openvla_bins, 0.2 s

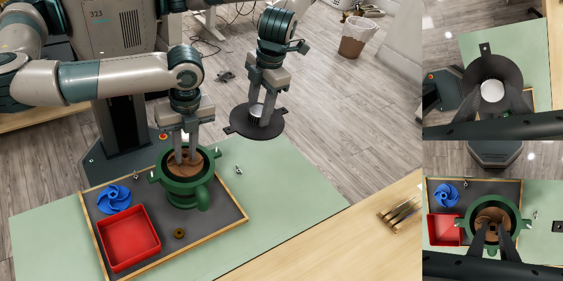R -66 38 801, -5 69 72, 92 -24 30, 26. L 129 -72 870, -5 69 72, 44 66 -61, 54. Base. Camera 781, 5 -70 -72

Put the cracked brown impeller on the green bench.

128 119 118 128 128 128 33 128 128 128 128 128 128 87 128 128 128
